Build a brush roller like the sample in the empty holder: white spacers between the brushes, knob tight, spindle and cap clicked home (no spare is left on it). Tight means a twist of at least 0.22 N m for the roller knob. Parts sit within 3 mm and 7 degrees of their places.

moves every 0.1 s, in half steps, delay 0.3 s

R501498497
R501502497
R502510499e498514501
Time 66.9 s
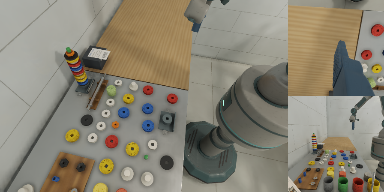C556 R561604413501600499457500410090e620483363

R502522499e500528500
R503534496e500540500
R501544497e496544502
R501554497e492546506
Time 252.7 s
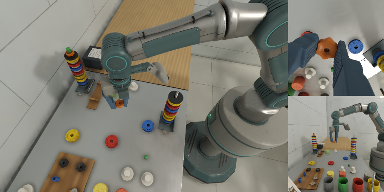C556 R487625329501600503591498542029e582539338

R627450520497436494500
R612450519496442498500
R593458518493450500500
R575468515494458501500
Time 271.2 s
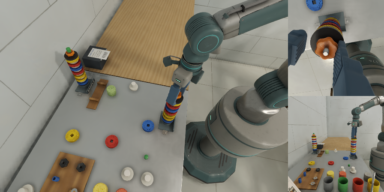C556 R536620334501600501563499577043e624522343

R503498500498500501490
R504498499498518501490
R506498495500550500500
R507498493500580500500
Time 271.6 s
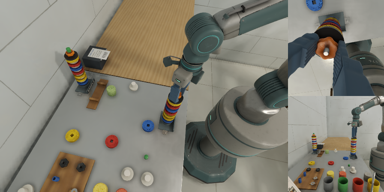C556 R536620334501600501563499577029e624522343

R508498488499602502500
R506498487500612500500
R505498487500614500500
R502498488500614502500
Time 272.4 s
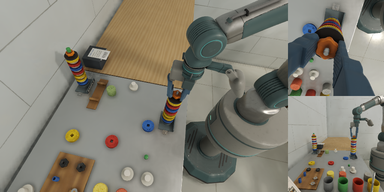C556 R536620329501600501588499452029e624522342

R492498497500616500500
R492498499500616500500
R491498502500616500500
R494498502500598500500
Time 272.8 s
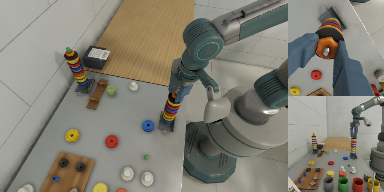C556 R534620328502600500521500402029e621522341

R498498502500568500500
R501498502500548500500
R501498502500540500500
R501498502500538500500
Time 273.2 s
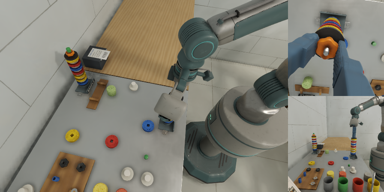C556 R531620328501600500454500411029e619523341

R501498502500538500500
R501498504500556500500
R500498508500586500500
R500498510500608500500
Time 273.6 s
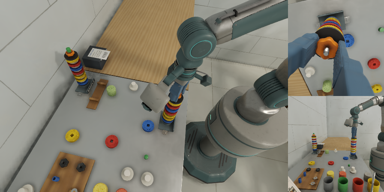C556 R530620329501600500430501428029e619523341

R502498513500616500500
R505498512500616500500
R507498511500616498500
R510498511500616498500
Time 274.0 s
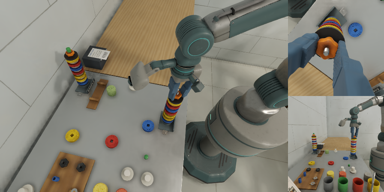C556 R529620331501600500400501493029e618523342

R512498508500616500500
R513498506500604500500
R511498503499584499500
R509498501498556499500
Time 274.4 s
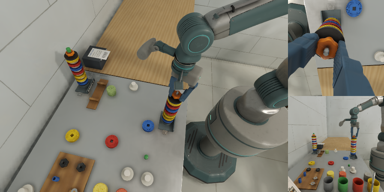C556 R531620334500600500429500570029e620523343

hold
R503498499500506500500
hold
hold
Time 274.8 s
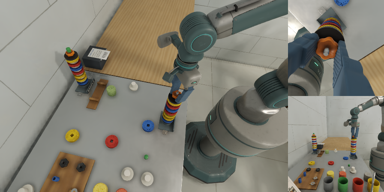C556 R532620335500600500465500594029e621522343

hold
R501498504498498499518
R497498508498494499500
R493498506500466500500
R490498498500434500500
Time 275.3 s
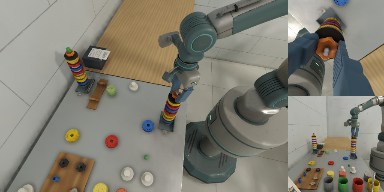C556 R532620335500600500466500594029e621522343

R489496490500408500500
R490496486500392500500
R494498483499386501500
R495498482498384501500
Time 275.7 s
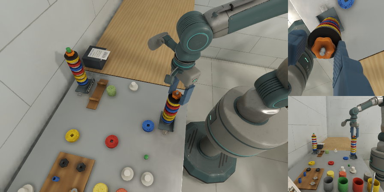C556 R530620335501600500430501571047e618523343

R499498481499384503500
R505498481500384502500
R511496483500386500500
R513496483498386499500
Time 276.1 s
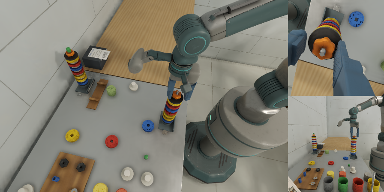C556 R528620331502600500400502504047e617523342

R515498485498384499500
R519498490500384500500
R521498494498386501500
R523496498497386499500
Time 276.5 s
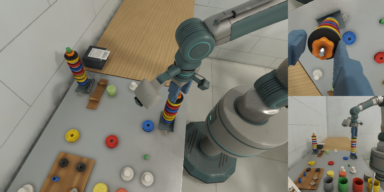C556 R530620327501600500439501420047e618523341

R523498503500386498500
R522498506500384500500
R521498508500384500500
R518496513500386500500
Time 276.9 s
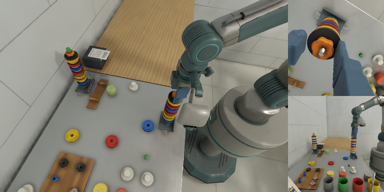C556 R534620326501600500520500402047e622522341

R515498516501386498500
R512498519501384499500
R507496521500384500500
R503496522500386500500
